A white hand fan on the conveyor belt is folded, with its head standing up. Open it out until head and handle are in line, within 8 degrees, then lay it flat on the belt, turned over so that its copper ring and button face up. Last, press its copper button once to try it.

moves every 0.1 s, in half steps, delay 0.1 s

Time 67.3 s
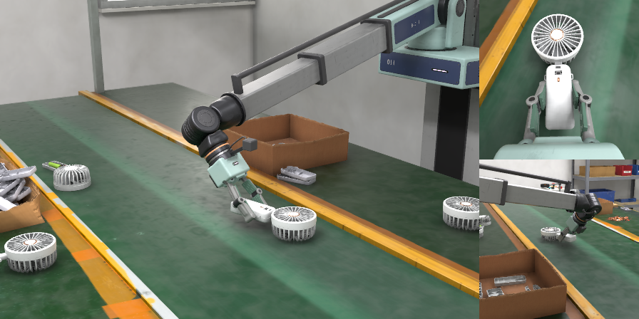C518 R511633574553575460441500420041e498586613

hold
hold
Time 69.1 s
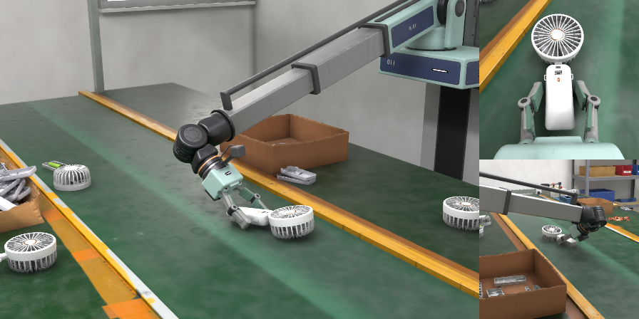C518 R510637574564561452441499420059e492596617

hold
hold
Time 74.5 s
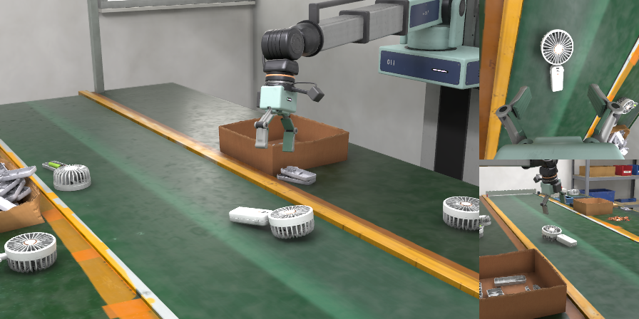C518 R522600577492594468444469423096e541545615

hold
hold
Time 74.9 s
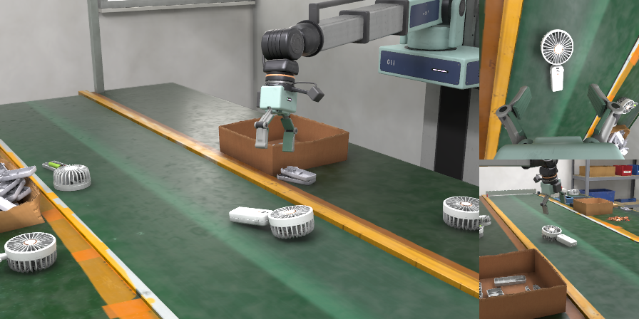C518 R522600577492594468444469423096e541545615

hold
hold
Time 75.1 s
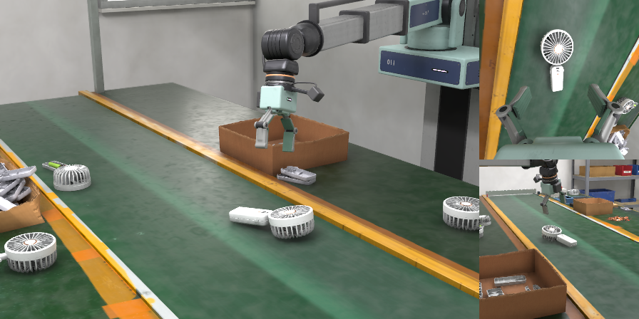C518 R522600577492594468444469423096e541545615

hold
hold
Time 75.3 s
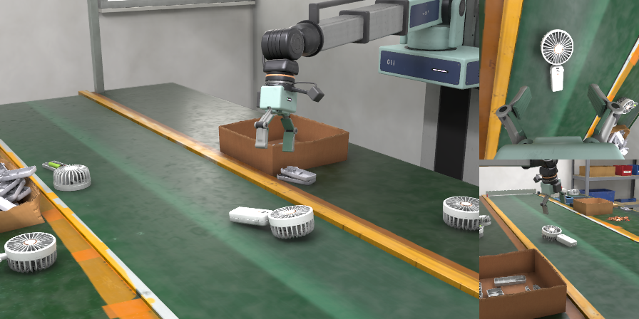C518 R522600577492594468444469423096e541545615

hold
hold
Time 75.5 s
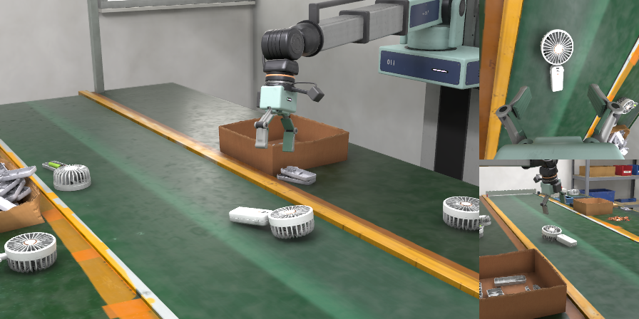C518 R522600577492594468444469423096e541545615

hold
hold
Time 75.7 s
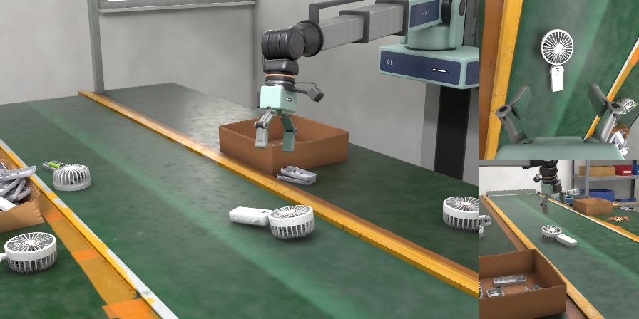C518 R522600577492594468444469423096e541545615

done
